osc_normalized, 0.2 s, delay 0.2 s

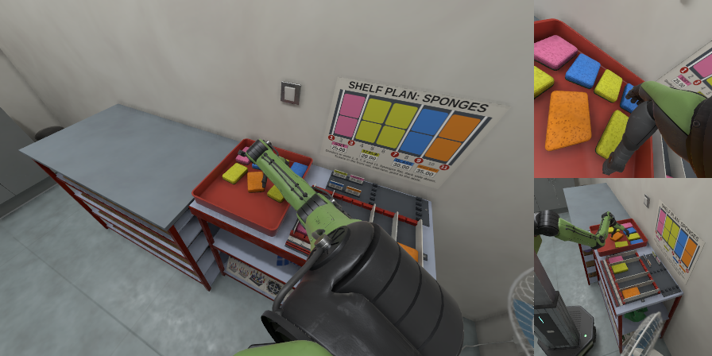R 495 -548 85, -6 2 -100, 12 -99 -3, 96, tips 15 -22 118, 21 115 119, 4 116 120, -12 116 117. Base. Head -49 46. Camera 104 -61 716, 46 -52 -72, -75 -66 0

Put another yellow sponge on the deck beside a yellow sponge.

[-0.089, -0.027, -0.009, -0.038, 0.022, -0.015, -1.00, 0.000, 0.000, 0.000, 0.000, 0.000, 0.000, 0.000, 0.000, 0.000, 0.000, 0.000, 0.000, 0.000, 0.000, 0.000, 0.000, 0.000]
